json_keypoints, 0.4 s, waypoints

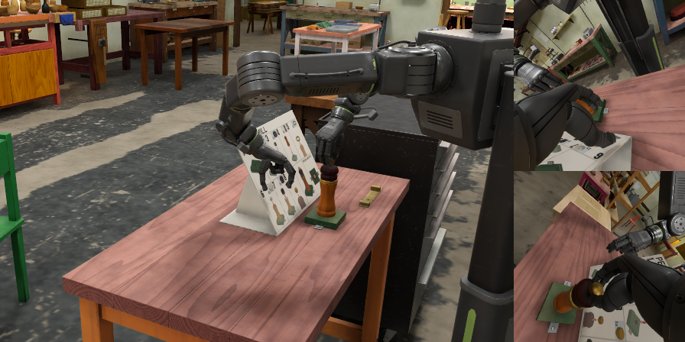R 399 104 183, 1 -2 -100, -17 99 -2, 17, tips 11 25 104, 20 54 105, 6 55 105, -8 33 49, -18 33 44. L 384 299 152, -10 -8 -99, 38 92 -11, 50, tips 12 -8 105, 20 -70 105, 5 -71 105, -8 -34 56, -18 -33 51. Base. Camera -707 1139 690, 77 -54 -34, -57 -82 4
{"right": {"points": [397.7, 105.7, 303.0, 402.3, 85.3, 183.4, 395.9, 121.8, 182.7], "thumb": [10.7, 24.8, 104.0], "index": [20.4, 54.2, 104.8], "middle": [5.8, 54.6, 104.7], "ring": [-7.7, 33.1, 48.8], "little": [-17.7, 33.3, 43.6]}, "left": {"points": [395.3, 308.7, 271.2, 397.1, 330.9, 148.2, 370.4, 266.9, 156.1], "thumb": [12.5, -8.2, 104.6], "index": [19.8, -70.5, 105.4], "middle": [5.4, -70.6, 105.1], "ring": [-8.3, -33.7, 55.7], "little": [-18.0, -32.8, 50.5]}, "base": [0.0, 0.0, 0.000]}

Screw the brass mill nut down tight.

{"right": {"points": [395.6, 104.6, 302.3, 389.2, 95.5, 182.3, 401.4, 113.8, 182.3], "thumb": [14.6, 38.8, 100.0], "index": [19.3, 48.4, 103.2], "middle": [5.5, 48.6, 102.7], "ring": [-8.7, 34.2, 48.1], "little": [-17.6, 34.3, 42.9]}, "left": {"points": [395.7, 309.7, 270.8, 397.6, 332.1, 147.8, 370.8, 267.7, 155.7], "thumb": [12.7, -7.8, 104.6], "index": [19.8, -69.8, 105.5], "middle": [5.4, -70.7, 105.0], "ring": [-8.4, -33.5, 55.3], "little": [-17.8, -32.8, 50.6]}}
